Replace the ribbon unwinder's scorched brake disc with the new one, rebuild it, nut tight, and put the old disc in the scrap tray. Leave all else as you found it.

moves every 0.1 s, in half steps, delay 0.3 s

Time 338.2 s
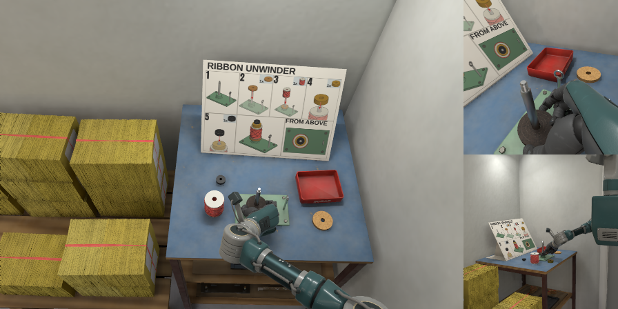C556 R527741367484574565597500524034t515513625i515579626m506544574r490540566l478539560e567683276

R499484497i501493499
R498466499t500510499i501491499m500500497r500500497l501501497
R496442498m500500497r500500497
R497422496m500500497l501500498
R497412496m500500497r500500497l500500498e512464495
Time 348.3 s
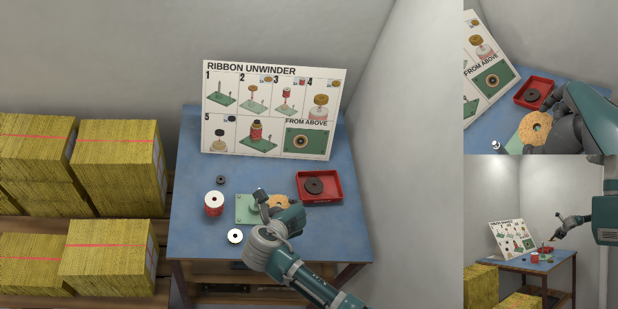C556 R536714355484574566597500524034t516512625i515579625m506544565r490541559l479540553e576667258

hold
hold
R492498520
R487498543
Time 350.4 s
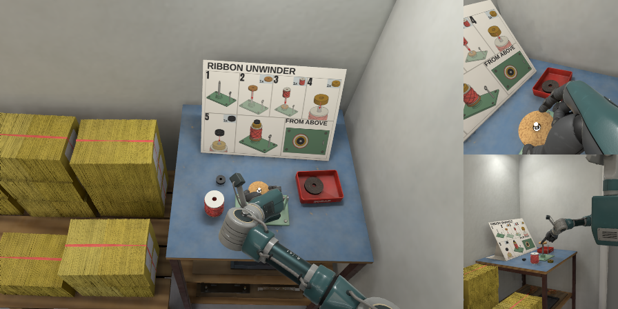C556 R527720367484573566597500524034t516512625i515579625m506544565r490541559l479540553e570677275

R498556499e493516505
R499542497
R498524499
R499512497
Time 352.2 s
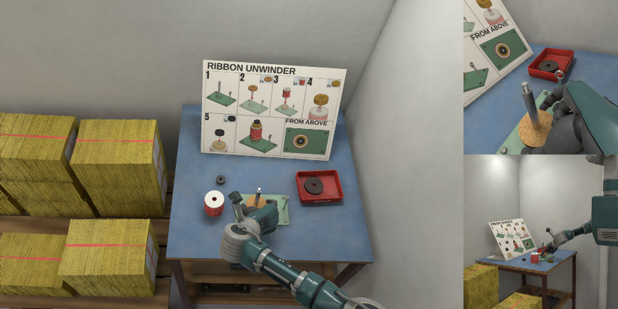C556 R526740367483573566597500524042t517507625i515585625m506544566r490541559l478540554e567684276

R461452449499492497500r500500502l500500502
R433454456498488499500r500500502
R407462479498484499500r500500502l500500502e483510534
R400470498498486499500e470522554
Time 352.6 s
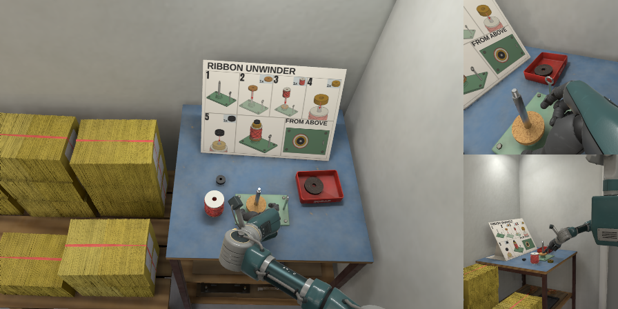C556 R525733359482574565597500526046t516505625i515588625m506544573r490539563l479539557e570681271

R408482513498488499500r500501501l500501501e462524561
R428490517500492500500m500500501e464522551
R460496513
R483498502500498500500
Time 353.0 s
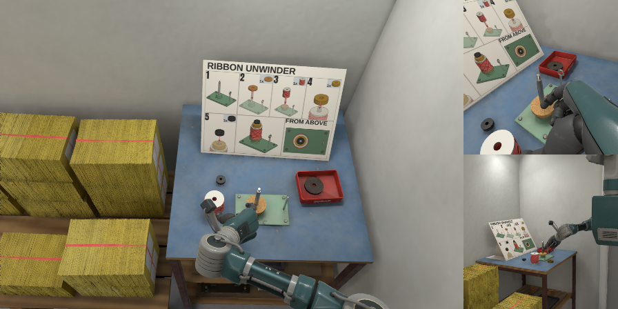C556 R507726356477575562594500535046t516505625i515588625m506544574r490539565l478539559e567683277

hold
R499498497
hold
hold
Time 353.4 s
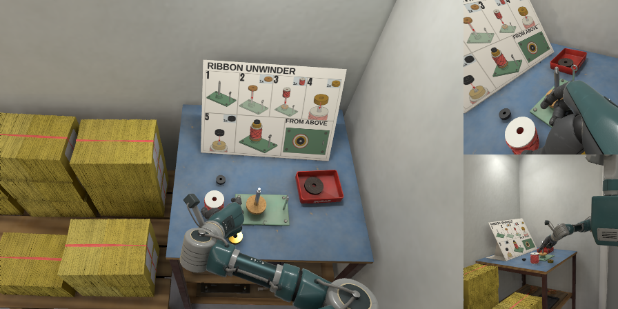C556 R500725359475575562593500538046t516505625i515588625m506544575r491540566l479539559e562686285

R494514512i500498500
R487528525t500505500i501493500m500500498r500500499l500500499
R483538532t499500500i500498500m500500499r499500500l501500500
R484536530t499500500i500502500m500500501
R488528523m500500501r500500501l500500501
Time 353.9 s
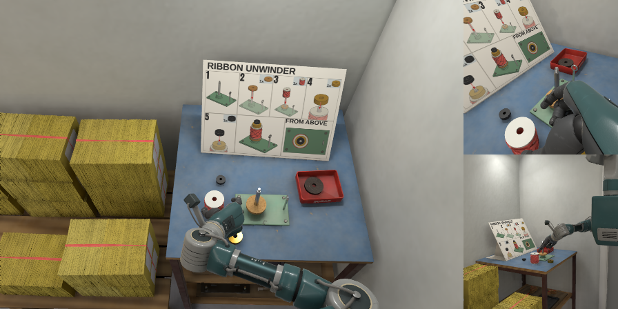C556 R500726360475575562593500538046t516505625i515588625m506544575r491540566l479539559e561687285

R490518515
R494508508
R497502501
hold
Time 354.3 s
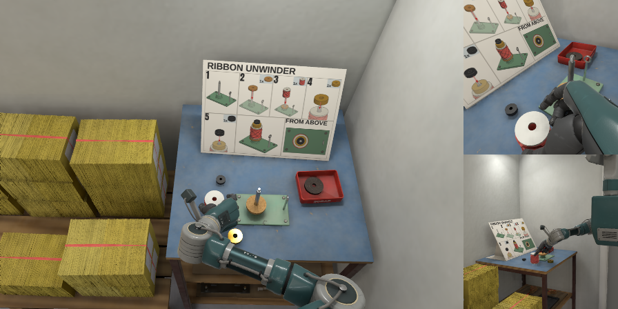C556 R497734366475575562593500538044t515506625i515587625m506544574r490540566l479539560e557691289

hold
Rt501501500i500497500
R498500499t501506500i500491500
Rt500510500i500488500
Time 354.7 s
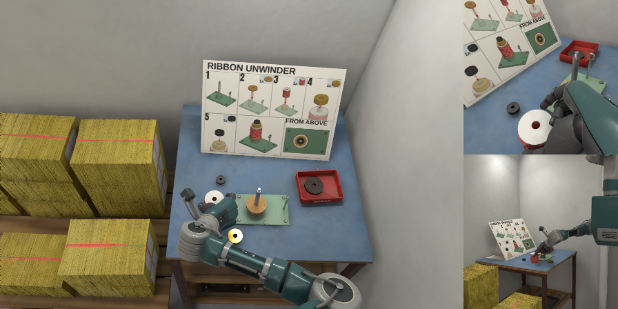C556 R497735367475575562593500538044t514506625i515587625m506544574r490540566l478539560e556692289

Rt500510500i500490500
Rt500509500i500495500
Rt500500499l500500499
Rt501506499i501490499m500500497r500500498l501500498
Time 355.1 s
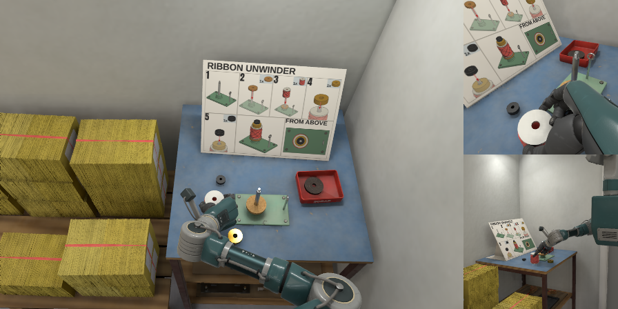C556 R497735367475575562593500538032t515513625i515577625m506544574r490540566l478539560e556692289

R498496499t501512498i502483497r500500497l501500497
R497484496t501515498m500500497r500500497
R498466495t501519497i501482496m500500497r500500497l501500497e508482502
R507446479500504500500m500500497r500500497e515474497
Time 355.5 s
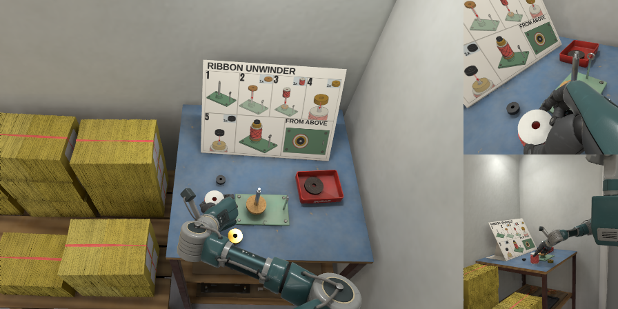C556 R497735367475575562593500538030t515514624i515574626m506544573r490540565l479539558e556692289

R517432462500506500500i502482496m500500497r500500497l500500498e523468485
R536426451500508500500m500500497r500500497l500500498e536462469
R557424451500510500500e546454454
R574430457500512500500t501519497m500500497r500501498l500501498e550448443
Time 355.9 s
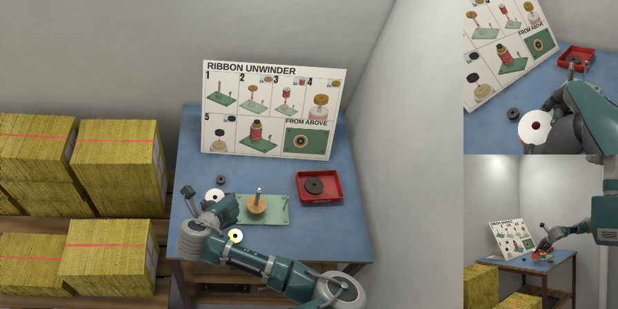C556 R498727365476575562593500536029t515515624i514573625m506544569r490540561l479539555e558689289

R584434464500512500500e549446431
R589438472500510500500e548442421
R588438478500508500500m500501498r499501499l500501499e543440416
R575444485501506498500
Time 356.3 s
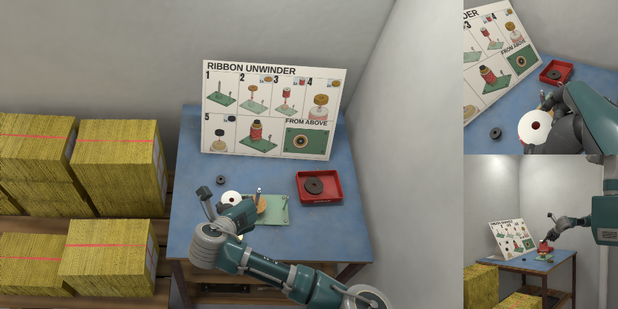C556 R510713356480575564596500529029t515515624i515573625m506544565r491540558l479540553e566680281

R558454492501504498500
R530474498r500501499l500501499
R510490498
hold
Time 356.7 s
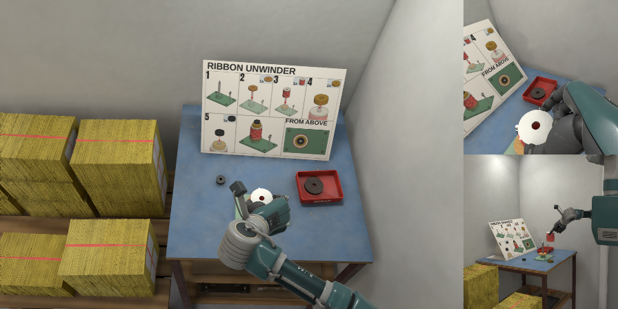C556 R528701352484575565597500524029t515515624i515573625m506545563r490541557l478541552e574669266

Rr500501499
R497498501
R494498517
R489498535
R484498548
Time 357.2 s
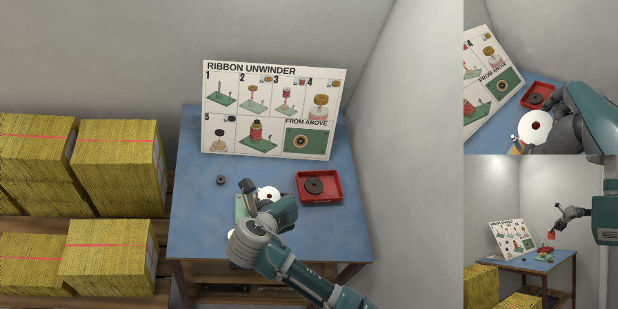C556 R530699352484575565597500524029t515515624i515573625m506545563r490542556l478542551e576666262

R485498551
R486500549
R488506541
R492512525
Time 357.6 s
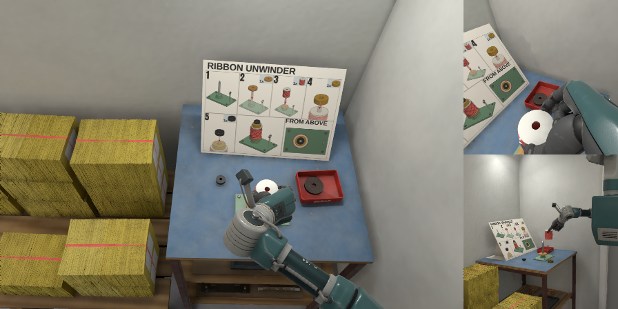C556 R529699358484575565597500524029t515515624i515573625m506545563r490543556l478542551e574669268

R495518509
R497518501
R496518498e501498498
R497518496
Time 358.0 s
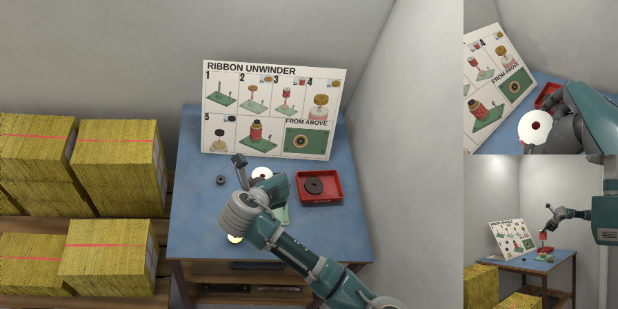C556 R527701367484575565597500524029t515515624i515573625m506545563r490543556l478542551e571673275

R497516496
R497510496
hold
hold
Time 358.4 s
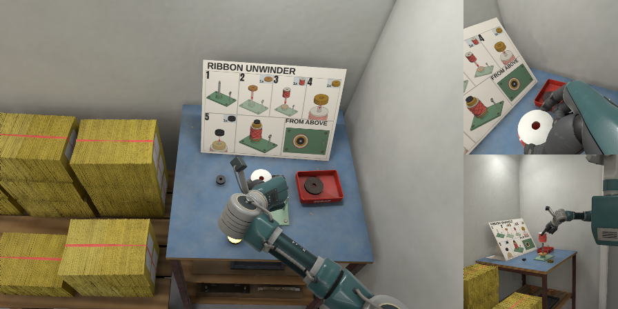C556 R527705368484575565597500524029t515515624i515573625m506545563r490543556l478542551e570673275

R498518499
R498540499
R498556499
R498560499
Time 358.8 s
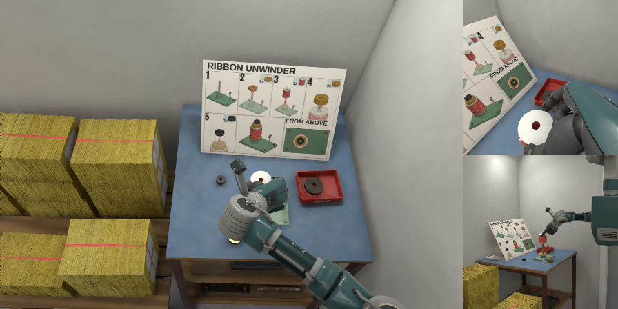C556 R527707367484575565597500524029t515515624i515573625m506545563r490543556l478542551e570673275

R499558497
R497552496
R498536499
R496522498
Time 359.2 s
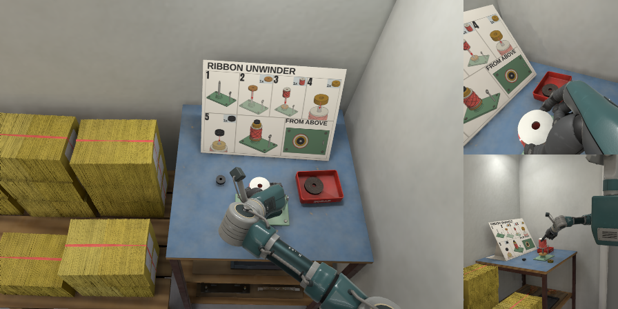C556 R527717368484575565597500524029t515515624i515573625m506545563r490543556l478542551e570677275

R498508499
hold
hold
R498502499t501509499i501491498
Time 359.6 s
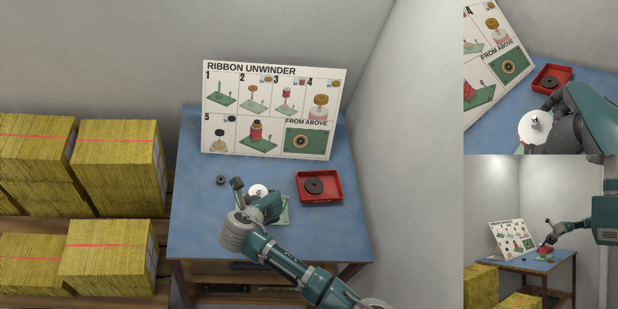C556 R527725367484574565597500524029t514515624i515573625m506545563r490543556l478542551e569680275

Rt499500500i500499500
Rt500499500i500501500
Rt500499500i500502500
Rt500499500i500502500
R497498496t500498500i500503500
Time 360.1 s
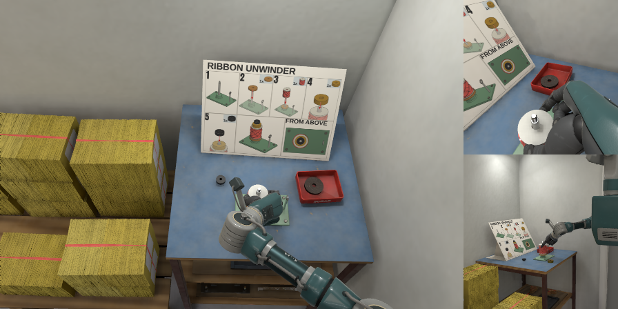C556 R527726367484574565597500524031t515513624i515574625m506545563r490543556l478542551e569680275

R500490491t500492500i500509500m500499504r500500503l501498502
R501482480t500493500i500510500m500498507r500499503l500499503
R500478457t500497500m500498507r500498507l501498506
R495482435m500500506r500499504l500499504e521470464
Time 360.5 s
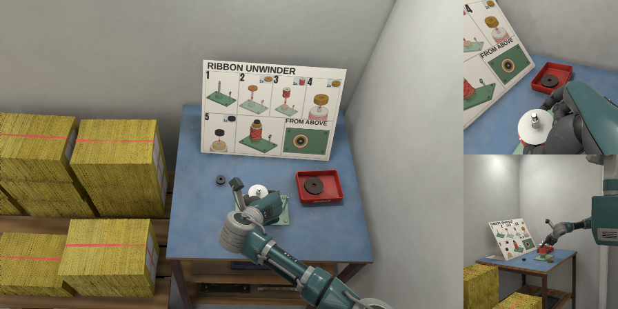C556 R527726367484575565597500524035t515511624i515578625m506545563r490543556l478542551e569680275

R482502417498500499500m500501504r500500504e518480464
R468526409m500501503r500500502l500500502
R456550412r500500502
R450560422497500501500r500500502
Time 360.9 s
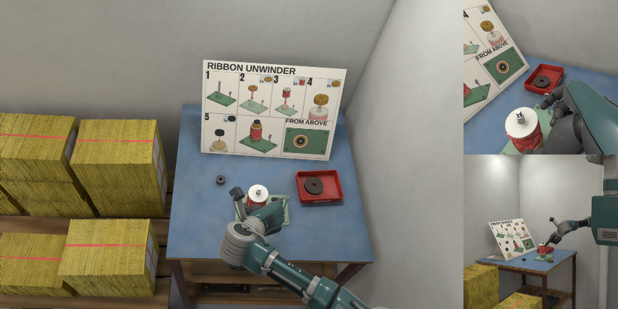C556 R527722358484575565597500524043t515506624i515587625m506543572r490541562l478540556e572677270

R450556436l500500501
R458544451r500499501
R474526471r500499501
Rl501500501
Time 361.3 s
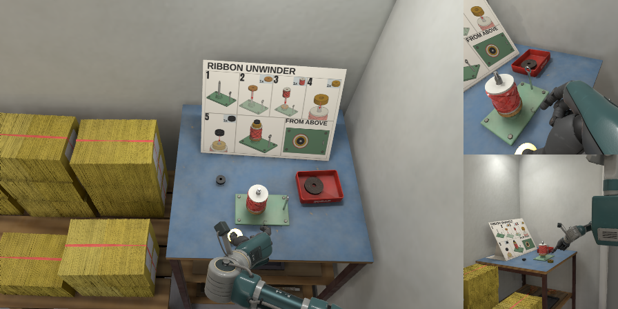C556 R518732341484576563597500524043t515506624i515587625m506544574r490541565l478540558e572680267

hold
hold
hold
hold
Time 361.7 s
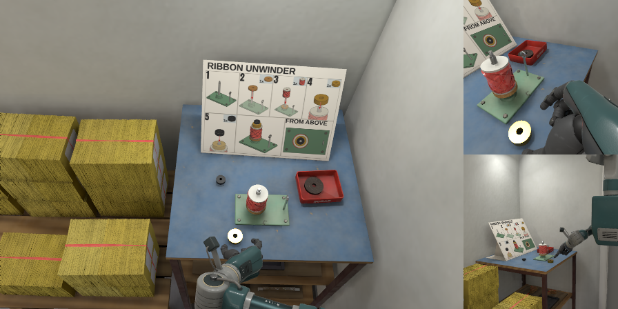C556 R514737336484576563597500524043t515506624i515587625m506544574r490540566l479540559e570686268

R494514512t500504500i500495500
R491528527
R489538535t500504500i500496500
R490536533501500498500t501500500e483516525
R489528526t500505500i500494500m500500499r500500499l500500499e486512522
R491518518t500501500i500499500m500500501r500501500l500499500
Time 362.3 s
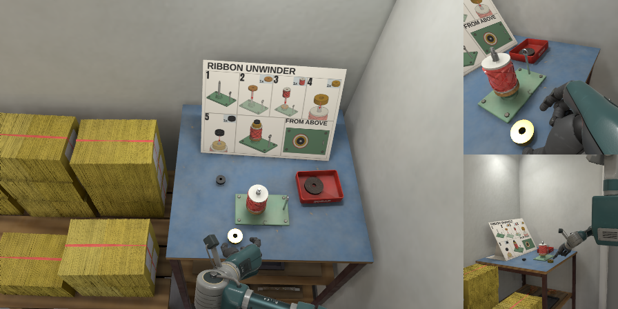C556 R513740338484576563597501524039t515509624i515583625m506544574r490540566l479540560e568688270

R496510507t500504500i501497500m500500501
Rt500499500i500503500
hold
Rt500499500
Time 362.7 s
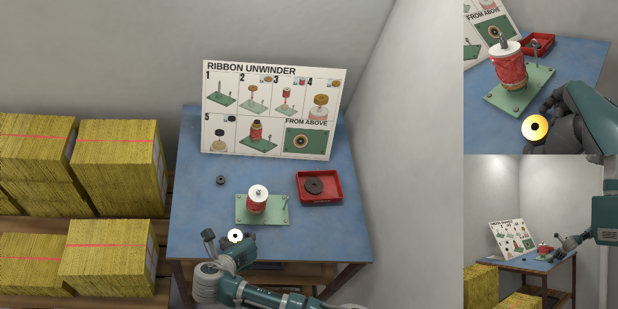C556 R512746344485576563597500524033t515513624i515579625m506544574r490540566l479539559e565691274

Rt500503500i500497500r500499500
Rt500509500i500490500
Rt500512500i500488500
Rt500511500i500493500
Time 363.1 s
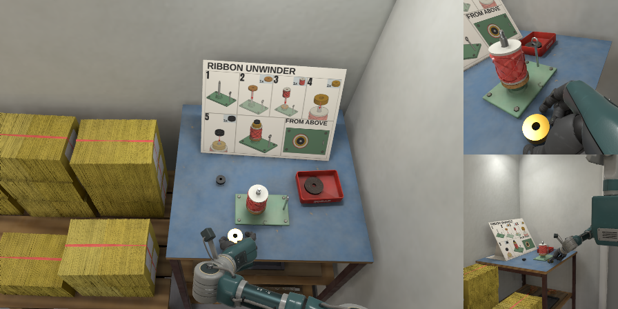C556 R512747345485576563597500524035t515512625i515581625m506544575r490541566l479539560e565691275

Rt500498500i500494500
Rt500504498i501492498m500500499r500500499
Rt501513497i502485496m500500497r500500497l500501498
Rt502522495i503481495l501500497
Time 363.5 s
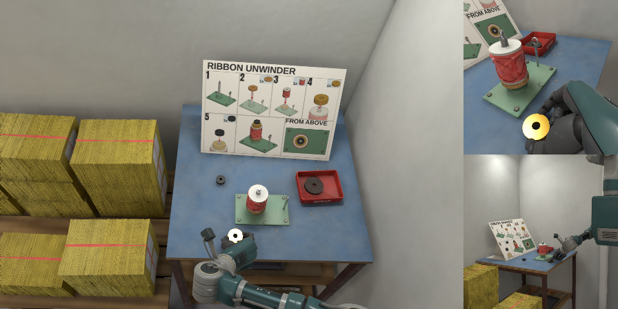C556 R512747345484576563597500524022t515521625i515572626m506544575r490540566l479539560e565691275

Ri502483495m500500497r500500497l501501497
Rt502522495i502481495m500500497r500500497l501501497
R498496499m500500497r500500497
R498484499m500500497r500500497l500500498
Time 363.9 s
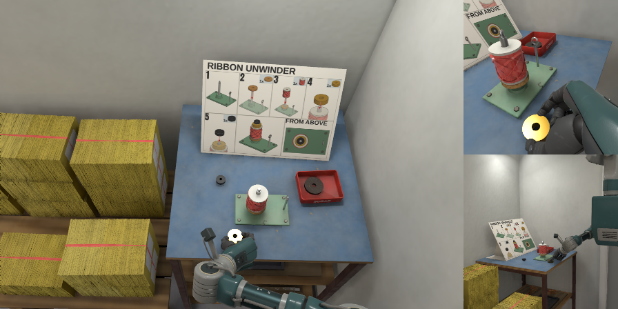C556 R512747345485576563597500524021t515520624i516569625m506544572r490540564l479539558e565691274

R498466499
R504436502t502520495m500500497r500501497l500500498
R512414506
R528404516m500500497l500501498
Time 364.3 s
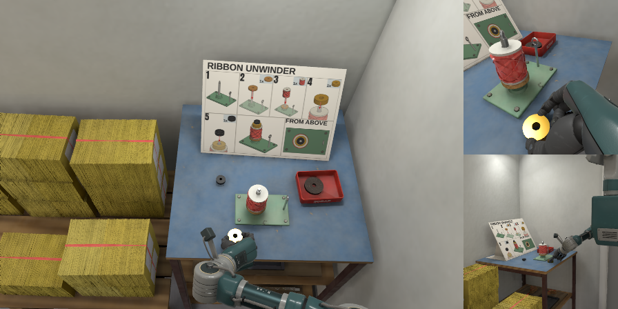C556 R512746345484576563597500524020t515521624i515570625m506544568r491540560l479540555e565691275

R539406525r499501499
R552412534500500500500e524438476
R559420539t501520495m500501499r499501499l500501499
R555432537
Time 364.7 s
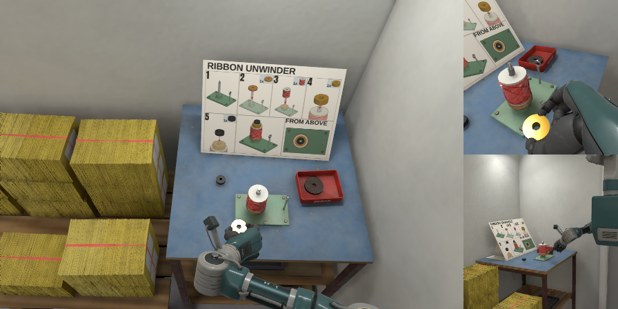C556 R515731347485576563597500524020t515521624i515570625m506544565r491541557l479540552e568684273

R542448528
R522470514i503480494r500502499
R505488503
hold
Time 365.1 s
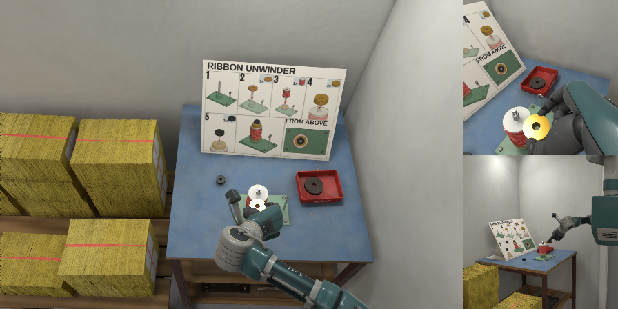C556 R526715355484576563597500524020t515521624i515570625m506545563r490542556l478542551e573674268

hold
R493498519
R489498539
R485500551
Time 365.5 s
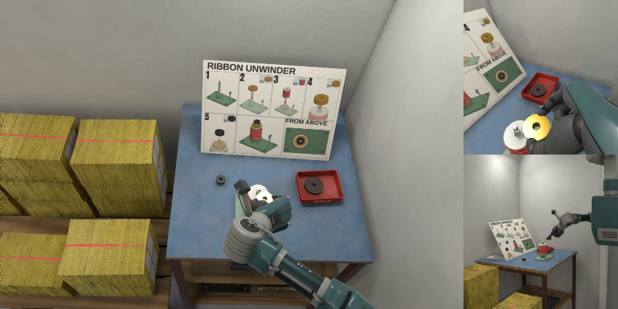C556 R529711357485576563597500524020t515521624i514569625m506545563r490543556l478542551e574672267

R486506545
R489512526
R495518509
R498520499
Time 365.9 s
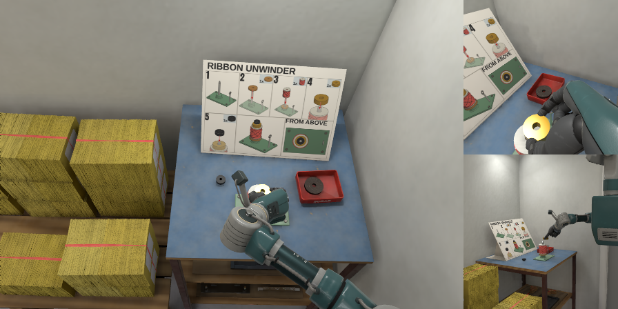C556 R528711363485576563597500524020t515521624i514569625m506545563r490543556l478542551e571674272

R499520497
R496520498
R496520498
R496518498e500500500
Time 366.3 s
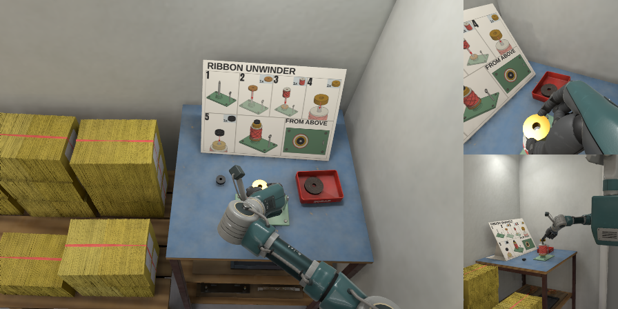C556 R527715367485576563597500524020t515521624i514569625m506545563r490543556l478542551e570677275

R499516497e500498500
R499510497
hold
hold
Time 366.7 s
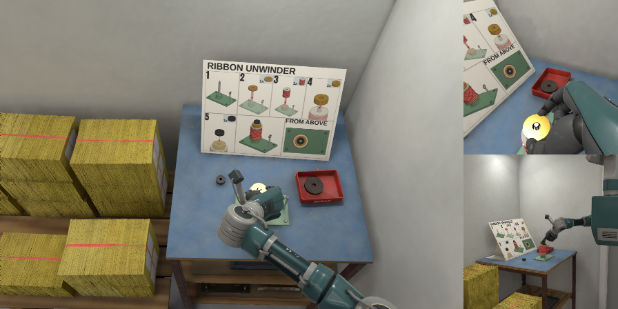C556 R527719367485576563597500524020t515521624i514569625m506545563r490543556l478542551e569678275

Rt501510498i502490498
Rt499500500i500499500
Rt500499500i500501500
Rt500499500i500501500
Rt500499500i500502500
Rt500498500i500502500
R499492493t500493500i500509500m500499504r500498504l500499503
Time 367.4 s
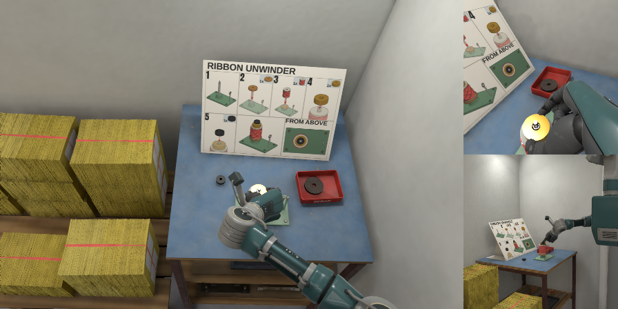C556 R527721367485576563597500524023t515519624i515571625m506545563r490543556l478542551e569678275

R500484487t500494500i500508500m500500506
R502472483496492498500t500497500i500505500m500500506r500498507l501498506
R501468485492482498500m500500506r500500504
R498470490490476497500m500499505r500500503l500500503
R495478497489474494500r500500502l500500502
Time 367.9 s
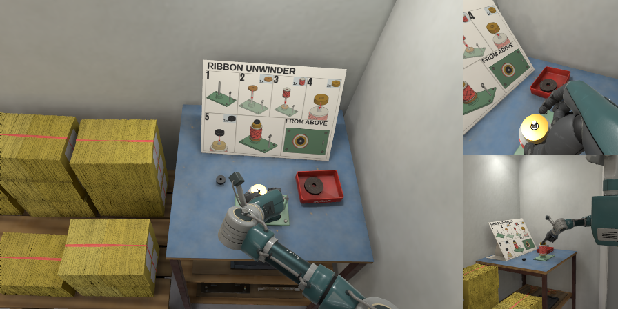C556 R527720366485576563597500524033t515514624i515579626m506544567r490542559l478541553e570678274

R491486504489472494500r500500502
R489488508489470494500r500500502
R486490511488466494500l501500501
R481492515485460490500r500499501
